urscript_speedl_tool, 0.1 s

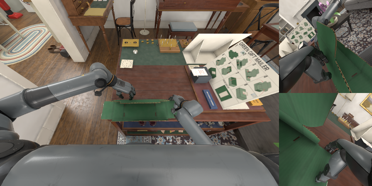R 241 651 301, -6 100 0, 0 0 100, 90, tips 16 -4 123, 29 102 124, 6 102 124, -18 102 121. L -79 515 294, 0 100 1, -100 0 3, 31, tips 16 -23 123, 26 -70 124, 6 -70 125, -15 -71 121. Base. Head 0 58. Camera 1468, 0 85 53, 100 0 0

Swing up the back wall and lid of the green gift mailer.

speedl(in_tool([0.000, 0.000, 0.000, 0.00, 0.00, 0.00]), a=5) # right
rq_move(18) # right
set_thumb([0.000, 0.000, 0.000]) # right
set_index([0.000, 0.000, 0.000]) # right
set_middle([0.000, 0.000, 0.000]) # right
set_ring([0.000, 0.000, 0.000]) # right
speedl(in_tool([0.049, -0.031, 0.165, 0.00, 0.00, 0.00]), a=5) # left
rq_move(171) # left
set_thumb([0.000, 0.000, 0.000]) # left
set_index([0.000, 0.000, 0.000]) # left
set_middle([0.000, 0.000, 0.000]) # left
set_ring([0.000, 0.000, 0.000]) # left
set_base([0.000, 0.000, 0.00])
set_head([0.00, 0.00])
